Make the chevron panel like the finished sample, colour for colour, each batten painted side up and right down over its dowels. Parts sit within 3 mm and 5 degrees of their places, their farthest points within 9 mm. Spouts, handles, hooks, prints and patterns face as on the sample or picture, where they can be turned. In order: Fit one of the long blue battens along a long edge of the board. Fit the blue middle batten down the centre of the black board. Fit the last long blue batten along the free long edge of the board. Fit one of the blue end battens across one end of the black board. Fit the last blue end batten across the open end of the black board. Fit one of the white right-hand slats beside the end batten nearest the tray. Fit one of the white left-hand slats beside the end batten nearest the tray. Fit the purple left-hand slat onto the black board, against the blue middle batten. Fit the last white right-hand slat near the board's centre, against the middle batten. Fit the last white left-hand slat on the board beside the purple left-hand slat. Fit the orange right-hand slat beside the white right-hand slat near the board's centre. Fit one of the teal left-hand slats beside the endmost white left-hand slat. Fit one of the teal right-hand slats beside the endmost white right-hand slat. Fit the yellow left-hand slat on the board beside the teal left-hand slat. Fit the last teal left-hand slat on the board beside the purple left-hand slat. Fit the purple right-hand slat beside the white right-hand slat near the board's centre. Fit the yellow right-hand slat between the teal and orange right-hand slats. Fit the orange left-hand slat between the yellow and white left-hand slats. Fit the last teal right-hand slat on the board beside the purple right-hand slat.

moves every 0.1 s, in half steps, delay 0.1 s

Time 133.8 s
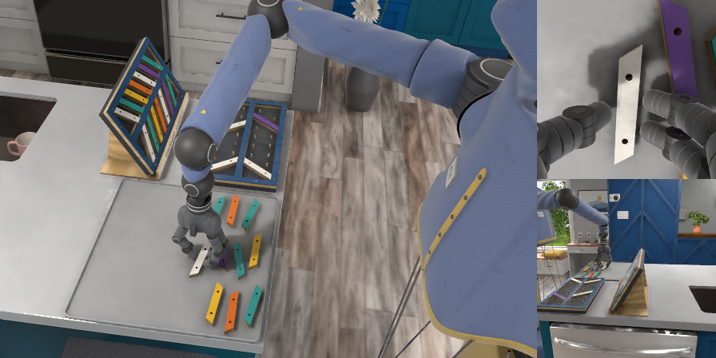C543 R475800499500600500596500473026t500475677i515524678m485524679e515674589

R502506496
hold
hold
Rt500505500i500494500m500494500
hold
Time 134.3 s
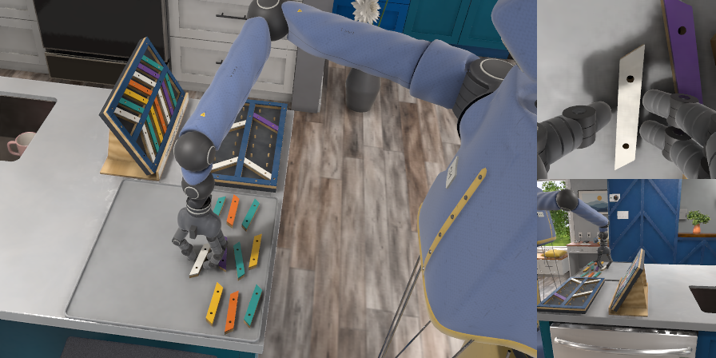C543 R475801498500600500596500473026t500475677i515524678m485524678e515675589

Rt500506500i500494500
Rt500505500i500494500m500493499
Rt500501500i500499499m500493499
Rt500503499i500496499m500497499
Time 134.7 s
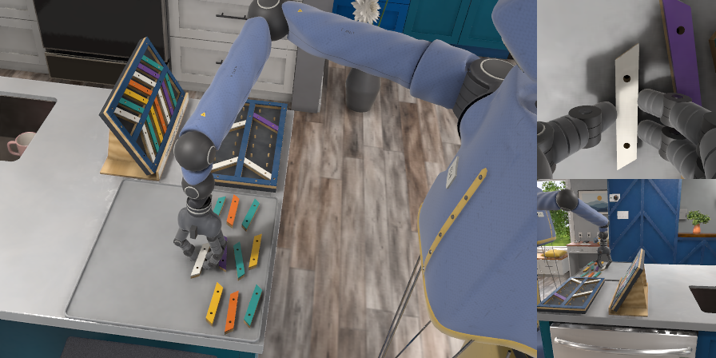C543 R475801498500600500596500473016t500480677i515518679m485520679e515675589

Rt500508497i500492497m500494497
Rt500513495i500488496m500490496
R503500498t500514494i500488495m500489496
hold
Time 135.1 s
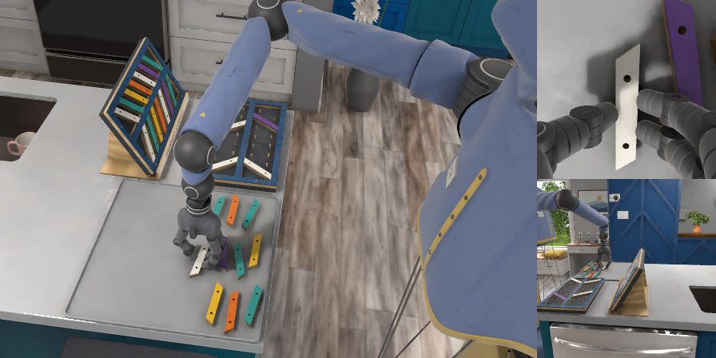C543 R475801498500600500596500473014t500481677i515517678m485519678e515675589

hold
R503486498i500489496
R504472500
R506458515500496500500e513472518
